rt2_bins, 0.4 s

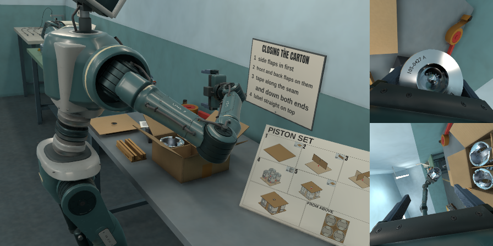R 449 -55 357, 13 98 -17, -4 -17 -98, 110. L 456 503 225, 60 -25 -76, 79 6 61, 104. Base. Camera -314 -1158 733, 49 79 -36, 86 -51 5

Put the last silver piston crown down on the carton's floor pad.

0 128 128 128 128 128 128 0 162 81 133 115 83 93 37 128 128 128
